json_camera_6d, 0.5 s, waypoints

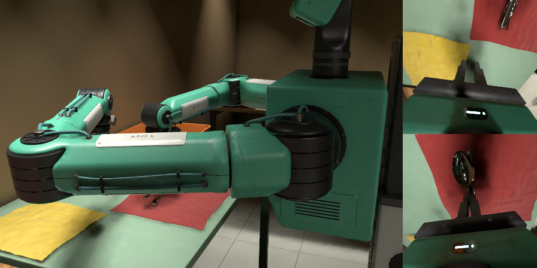R -127 148 1182, 1 97 25, 93 9 -36, 6. L -265 123 1026, 0 97 26, 93 9 -36, 20. Base. Camera 489, -1 -97 -26
{"right": {"position": [-0.127, 0.148, 1.182], "rotation": [0.372, -0.238, 0.897, 0.928, 0.090, -0.361], "gripper": 0.006}, "left": {"position": [-0.265, 0.123, 1.026], "rotation": [0.374, -0.240, 0.896, 0.927, 0.093, -0.362], "gripper": 0.020}, "base": [0.000, 0.000, 0.000]}

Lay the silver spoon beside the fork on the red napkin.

{"right": {"position": [-0.127, 0.159, 1.184], "rotation": [0.372, -0.237, 0.897, 0.928, 0.091, -0.361], "gripper": 0.004}, "left": {"position": [-0.265, 0.123, 1.026], "rotation": [0.374, -0.239, 0.896, 0.927, 0.093, -0.362], "gripper": 0.020}, "base": [0.000, 0.000, 0.000]}
